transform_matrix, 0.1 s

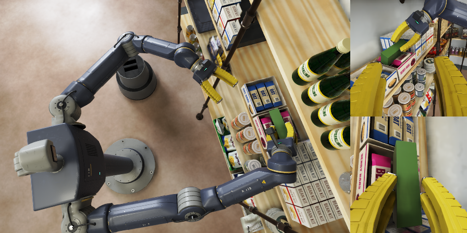R 925 -76 119, 53 59 -60, 78 -8 62, 38. L 734 118 171, 55 -84 -6, -84 -55 0, 79. Camera 454 -116 992, 5 22 -97, 97 -24 0
right matrix: -0.318 0.784 0.533 0.925 0.801 -0.078 0.593 -0.076 0.507 0.615 -0.604 0.119; gripper: 0.038
left matrix: 0.036 -0.837 0.546 0.734 -0.050 -0.547 -0.835 0.118 0.998 0.003 -0.062 0.171; gripper: 0.079

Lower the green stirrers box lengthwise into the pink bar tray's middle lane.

right matrix: -0.332 0.786 0.522 0.927 0.777 -0.087 0.624 -0.078 0.535 0.612 -0.582 0.114; gripper: 0.025
left matrix: 0.036 -0.837 0.546 0.734 -0.050 -0.548 -0.835 0.119 0.998 0.003 -0.062 0.171; gripper: 0.078
